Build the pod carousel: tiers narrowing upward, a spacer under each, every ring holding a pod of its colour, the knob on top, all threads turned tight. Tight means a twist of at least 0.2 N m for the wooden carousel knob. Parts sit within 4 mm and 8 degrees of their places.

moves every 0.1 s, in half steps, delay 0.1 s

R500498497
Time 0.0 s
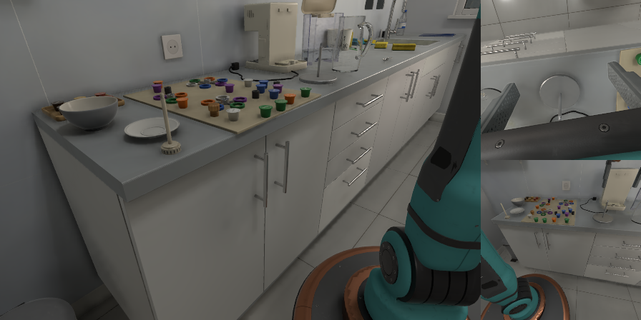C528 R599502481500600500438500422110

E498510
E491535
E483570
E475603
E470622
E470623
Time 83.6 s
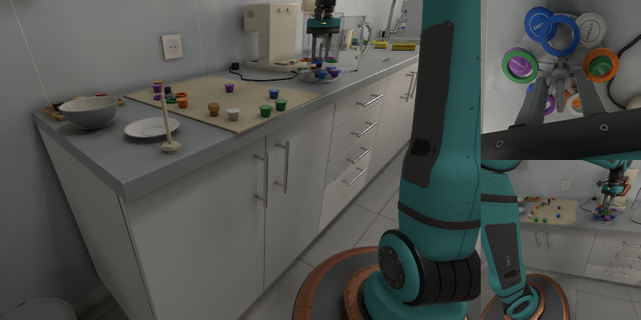C528 R572539516500600500403500523035

R457456432
R437468408500500500510
R423486391
R415498384
R412510381
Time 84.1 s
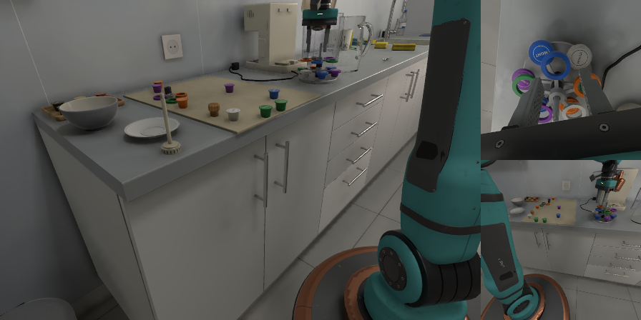C528 R563533503500600500403500523045

R410516381
R408520380
R408522382
R408526382
R409528384
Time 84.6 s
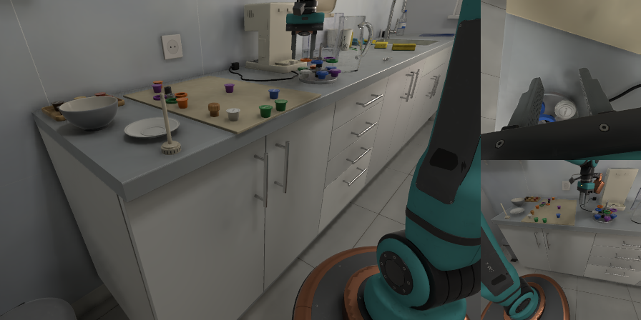C528 R546537481500600500403500523045

R409530384
R411532385
R417532394
R426532404
R444528427
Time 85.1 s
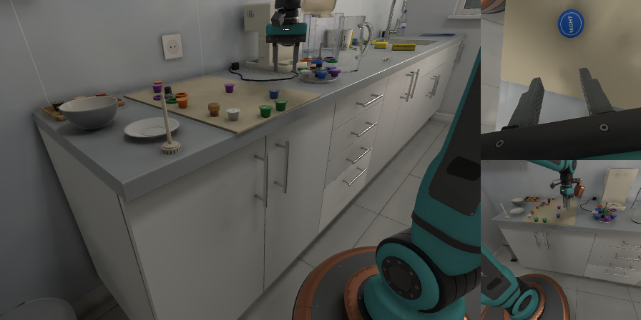C528 R529543460500600500403500523045

R461524450
R479514472
hold
hold
hold
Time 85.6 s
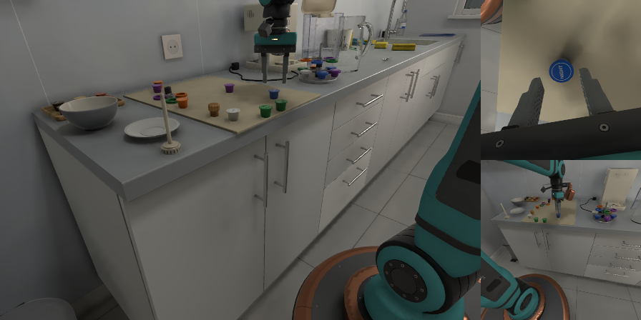C528 R523547452500600500403500523045

hold
R502506500
R502516500
R500528500
R500536500
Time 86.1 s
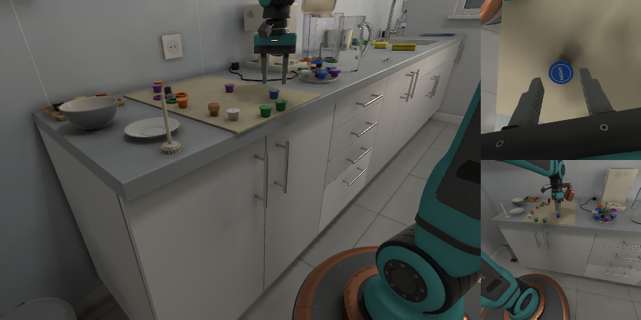C528 R523548452500600500403500523045

R500532498
R501522498
R501510498
hold
hold
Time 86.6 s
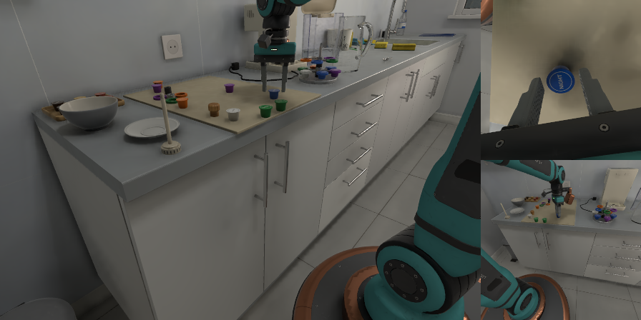C528 R523553453500600500403500523045

R500498498500500500487
R501498498
hold
R501500498
hold
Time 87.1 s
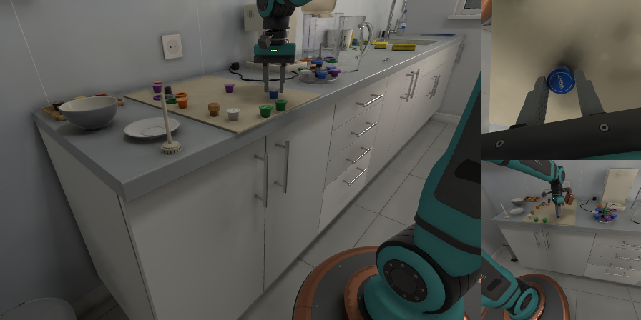C528 R523553452500600500403500523033

hold
hold
R502488501
R508474508
R525456529
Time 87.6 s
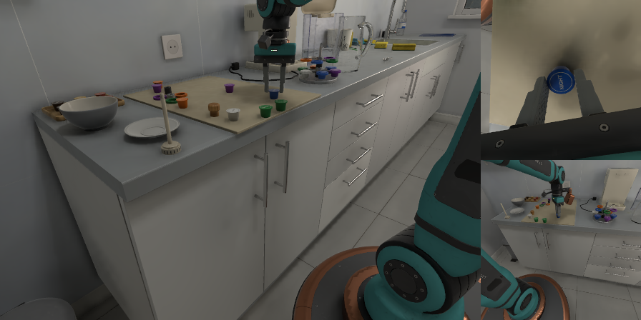C528 R523553453500600500403500523033

R545444553
R568440579
R585442597
R596444609
R601448616
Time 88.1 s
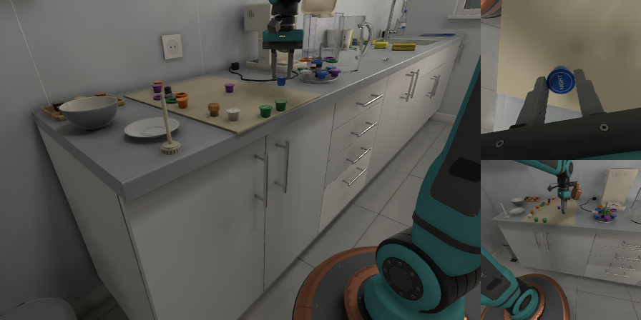C528 R533543465499600500403499523033

R602452620
R604456619
R604460619
R604464619
R599470614
